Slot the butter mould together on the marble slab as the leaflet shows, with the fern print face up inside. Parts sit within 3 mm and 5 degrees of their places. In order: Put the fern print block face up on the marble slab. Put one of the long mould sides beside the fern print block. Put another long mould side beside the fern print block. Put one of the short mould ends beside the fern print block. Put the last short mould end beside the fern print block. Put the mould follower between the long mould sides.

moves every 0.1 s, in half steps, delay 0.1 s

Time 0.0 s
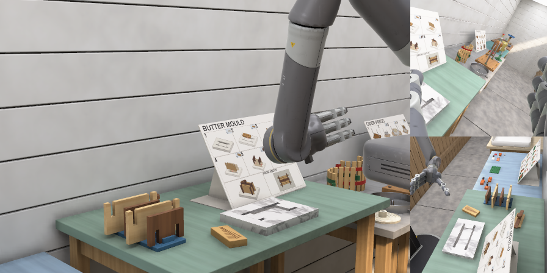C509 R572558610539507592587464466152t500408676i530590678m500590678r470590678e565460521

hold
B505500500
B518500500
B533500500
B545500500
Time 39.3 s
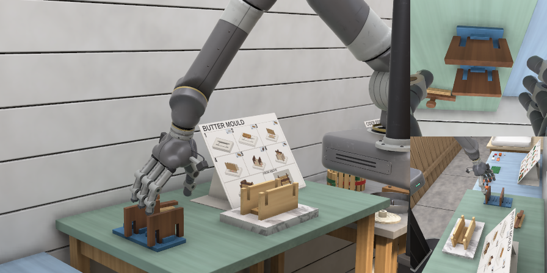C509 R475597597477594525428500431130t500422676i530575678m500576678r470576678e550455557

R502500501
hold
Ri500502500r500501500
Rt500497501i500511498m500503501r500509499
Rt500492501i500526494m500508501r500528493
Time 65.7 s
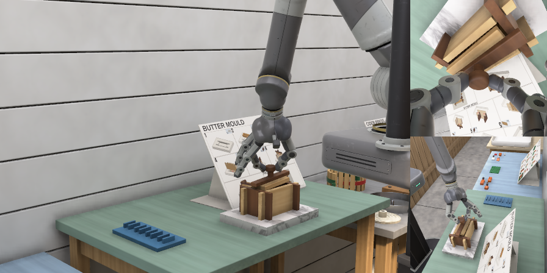C509 R550590651504592540400503503022t500476675i530599675m500522677r470594676e566441576

R499504498497500503500
R502506501495500505500
R503508505495500505500
R505508505495500505500
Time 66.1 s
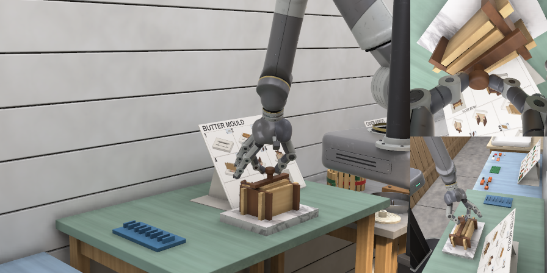C509 R550592651501593537400500503022t500476675i530599675m500522677r470594676e567441580

R503508503
R502508501497500503500
R500506500
hold
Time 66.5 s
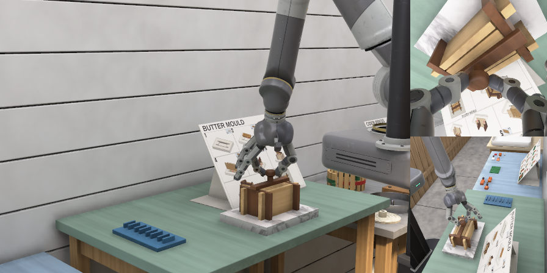C509 R550593651499594535400498503022t500476675i530599675m500522677r470594676e568441584

hold
Rt500526489i500500499m500461480
Rt500512496m500481493
R502500501t500499500i500501500m500500501
Rt500498500i500501500m500501500
Rt500497500m500502500
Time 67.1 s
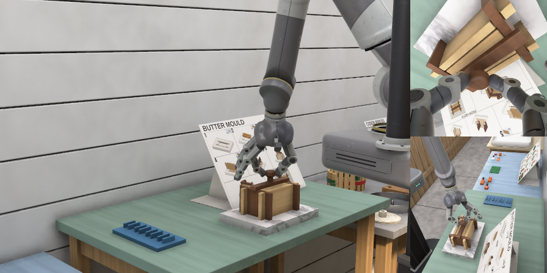C509 R550593651499594535400498503026t500475675i530600675m500524678r470594676e568441584

Rt500497500m500503499
hold
R500500500
Rt500499500i500506497m500501500r500507497
R500484500t500498500i500515491m500502501r500516491
R500464500t500497501i500519487m500503501r500517491
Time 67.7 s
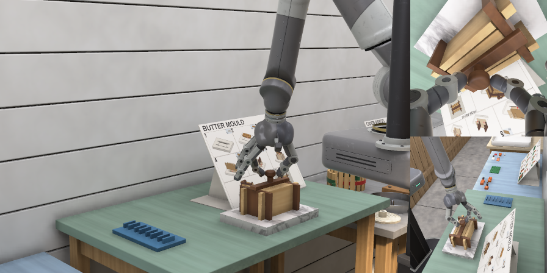C509 R550593651499594535400498503032t500471675i530602674m500527677r470598675e569440584

R503432497t500488501i500516488m500511501r500516490
R508404492t500481501i500511492m500519501r500513491
R509396488t500480500i500507494m500520500r500512491
R512404487t500485500i500505496r500509493
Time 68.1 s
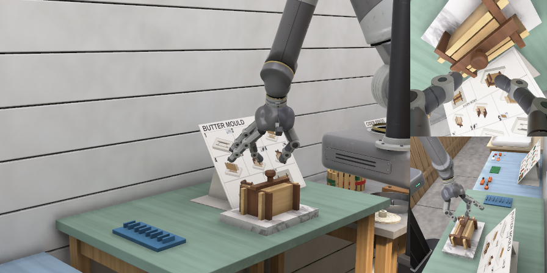C509 R551576650499594535400497503058t500459676i530621660m500540678r470617663e591431578

R511424490
R508446494
R503470497
R501488498
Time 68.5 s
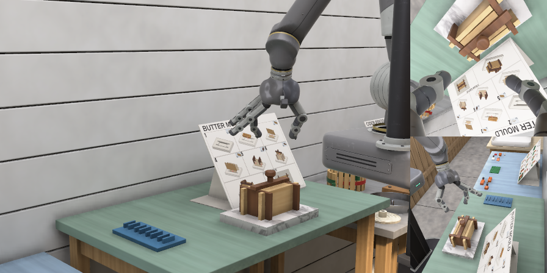C509 R553562648498594535400497503079t500448676i530625657m500550678r470625657e609428579

hold
hold
hold
hold
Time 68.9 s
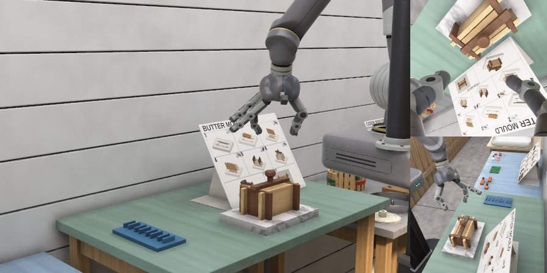C509 R553561648499594535400498503079t500448676i530625657m500550678r470625657e609428579

hold
hold
hold
hold
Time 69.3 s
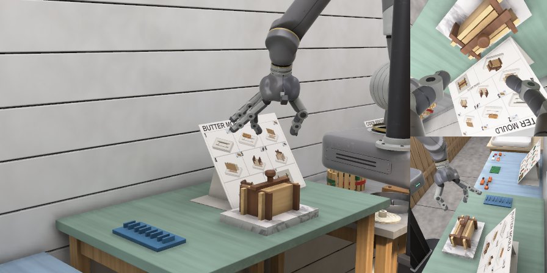C509 R553561648499594535400498503079t500448676i530625657m500550678r470625657e609428579

hold
hold
hold
hold
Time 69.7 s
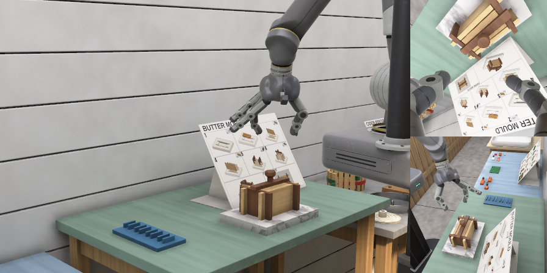C509 R553561648499594535400498503079t500448676i530625657m500550678r470625657e609428579

done
